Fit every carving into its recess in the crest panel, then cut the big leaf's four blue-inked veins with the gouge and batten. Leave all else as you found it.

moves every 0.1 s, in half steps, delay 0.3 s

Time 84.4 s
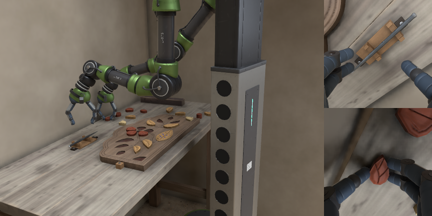C517 R421636668500600500599500513022t500481645i512520646m488520646e517548651 L409614587500600500403500477067t500543645i512458647m488458647e503568552

R549442489500502500500
R583446484
R610450477500504500500
R634456471
R650464468500504500500
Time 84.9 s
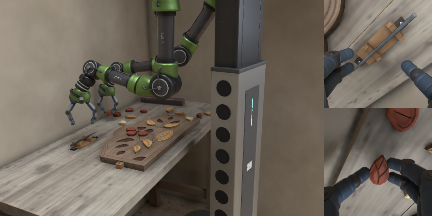C517 R426625666500600500599500513022t500481645i512520646m488520646e528555649 L409614587500600500403500477067t500543645i512458647m488458647e503568552

R658474467500504498500
R662482466498506498500
R662490466
R664498466500506498500
R664506466
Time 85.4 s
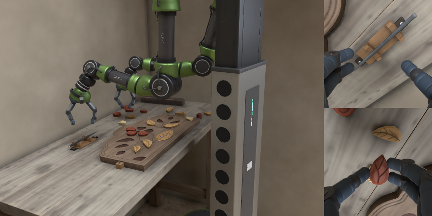C517 R455618660499600500599501510022t500481645i512520646m488520646e557566642 L409614587500600500403500477067t500543645i512458647m488458647e503568552

R662512466500504500500
R659518465500504500500
R655522465500504500500
R638526469500504498500
R614524475500504498500
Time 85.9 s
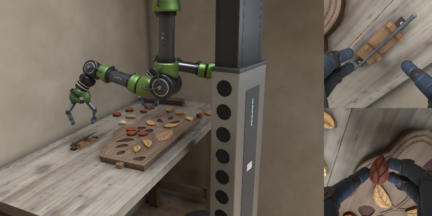C517 R486620654499600500600501507022t500481645i512520646m488520646e588566634 L409614587500600500403500477067t500543645i512458647m488458647e503568553

R575518485
hold
R516504496
hold
hold
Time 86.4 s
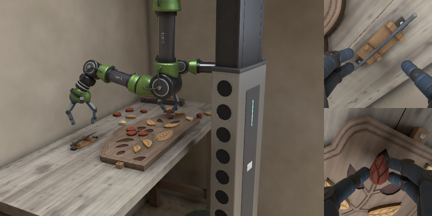C517 R507624649500600500600500505022t500481645i512520646m488520646e608560629 L409613587500600500403500477067t500543645i512458647m488458647e503568553

hold
hold
hold
R502500498
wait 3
R500510500500504500500
R498522500500506500500
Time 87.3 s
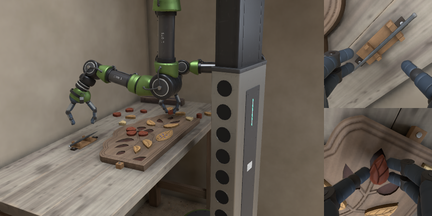C517 R508624649500600500600500505022t500481645i512520646m488520646e609560629 L409614587500600500403500477067t500543645i512458647m488458647e503568553

R498528500
R498530500500504502500
R500528500
R502526498
R502518498
hold
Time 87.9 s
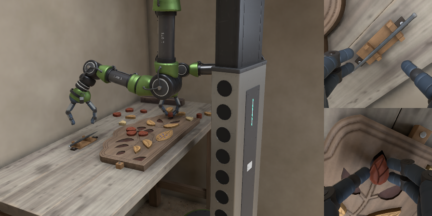C517 R507629649500600500600500502022t500481645i512520646m488520646e608561630 L409614587500600500403500477067t500543645i512458647m488458647e503568553

hold
hold
R502504500t500505499i500495499m500495499 L510492541500508500500
Rt500502500i500498500m500498500 L520486584500514500500
Rt500499500i500501500m500501500 L531482630500520500500
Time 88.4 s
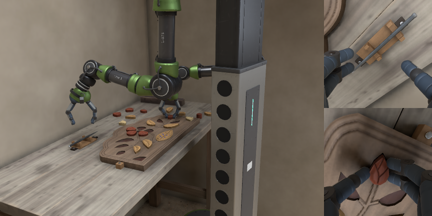C517 R507631649500600500600500501022t500481645i512520646m488520646e608561630 L409613587500600500403500477067t500543645i512458647m488458647e503568553

Rt500498500i500502500m500502500 L537484653500524500500
R502502500t500497500i500504500m500504500 L540488667500526500500
R502494500t500495500i500505500m500505500 L543496671500526498500
R502470500t500485501i500515501m500515501 L543502673502526498500
R500444504t500477500i500522500m500521500 L543508673502526500500
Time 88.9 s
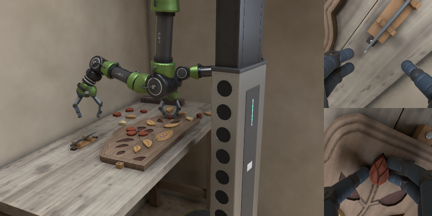C517 R507631649500600500600500501024t500479645i512521646m488521646e608561630 L413611607499600500401499488067t500543645i512458647m488458647e499568555

R494422523500498500500t500483500i500515500m500515500 L543514671502526500500
R487414550500496500500t500492500m500508500 L543518671502526500500
R474420587500494498500 L540526669502526500500
R467434612500490500500 L540532669502526500500
R465460618500490500500 L540540667502526500500
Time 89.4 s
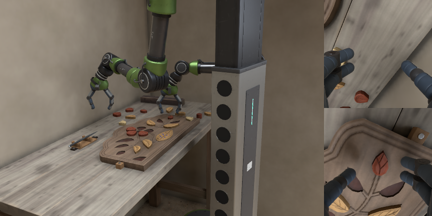C517 R506621652500600500600500502067t500457645i512541646m488541646e607561628 L422613644500600499400500508067t500543645i512458647m488458647e489564573

R470482603500490500500 L540542661502524500500
R481496570 L535540639502522500500
R491500537 L528534608502518500500
L518522567
L509510533
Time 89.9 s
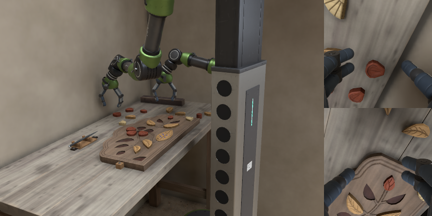C517 R500613672500600500600500508067t500457645i512542646m488542646e590566627 L429621677500600499403500525067t500543645i512458647m488458647e483555595

Lt500502500
hold
Lt500503500
hold
Lt500503500
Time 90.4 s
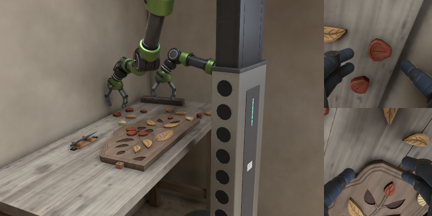C517 R500613674500600500600500509067t500457645i512542646m488542646e588566627 L432624686499600500404499529066t500541645i512458647m488458647e482551603

Lt500503500
R498498498 Lt500503500
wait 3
L490538503498504496500t500497500i500504500m500504500
L486572505495506494500t500489500i500512500m500512500
L486584503t500488499i500512500m500512500
L488566501t500499499i500503500m500503500
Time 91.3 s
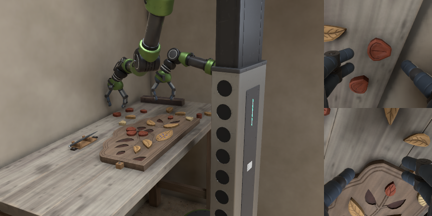C517 R500613674500600500600500509067t500457645i512542646m488542646e588566628 L432624686499600501404498528067t500542646i512458647m488458647e482550603

L492540497t500496499i500504500m500504500
L492518497t500493498i500507499m500507499
Lt500494499i500507499m500507499
Lt500494499i500508499m500506499
Li500509499
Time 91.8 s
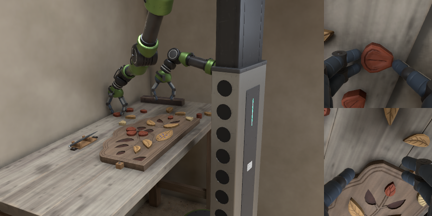C517 R500613674500600500600500509067t500457645i512542646m488542646e588566628 L432636687499600500405499531043t500528645i512468647m488469647e479545609

Lt500493498i500510498m500506498
L491494495
L491482495
L491462495
L493442493
L504432478502496498500
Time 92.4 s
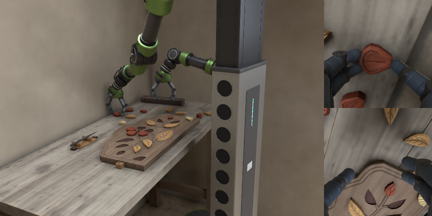C517 R500613674500600500600500509067t500457645i512542646m488542646e588566628 L432636687499600500405499531040t500527645i512468647m488471646e479545609

L520434456502494498500
L543442422500488498500
R500500498 L562450392500484500500
L576456370500480500500
L585464355500476500500
